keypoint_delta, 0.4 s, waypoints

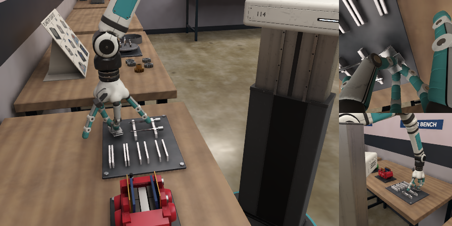R -178 460 837, 0 100 0, -43 0 90, 11, tips 0 -13 146, 96 -31 142, 7 12 146, -7 12 145, -99 -33 140. Base. Camera 499, -1 45 89, 100 1 0

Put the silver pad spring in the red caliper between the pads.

R502419494495500509505500489t500526481i496501502m490478485r509480486l505502502 B500500500
